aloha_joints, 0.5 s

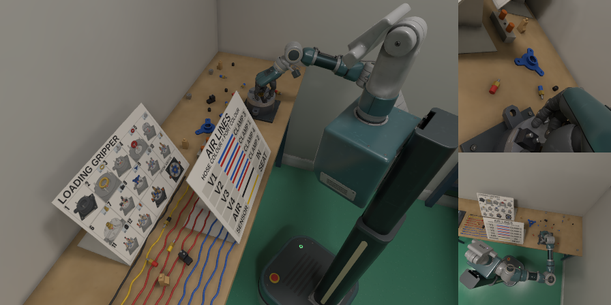R joints 50 62 -45 104 85 -67 -24, 532 -217 101, 4 -4 -100, 57 82 -1, 18, tips 15 25 124, 15 72 125, 6 43 72, -10 42 63, -22 40 57. Torso joints 658. Base. Camera -91 647 884, 47 -49 -73, -72 -69 0
[0.865, 1.076, -0.778, 1.819, 1.488, -1.174, -0.416, 0.19, 0.015, 0.025, 0.124, 0.015, 0.072, 0.125, 0.006, 0.043, 0.072, -0.010, 0.042, 0.063, -0.022, 0.040, 0.057, 0.658, 0.000, 0.000, 0.000]

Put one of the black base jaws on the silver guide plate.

[0.913, 1.065, -0.765, 1.817, 1.493, -1.220, -0.378, 0.00, 0.016, 0.037, 0.122, 0.017, 0.061, 0.123, 0.006, 0.043, 0.070, -0.010, 0.041, 0.062, -0.021, 0.040, 0.056, 0.657, 0.000, 0.000, 0.000]
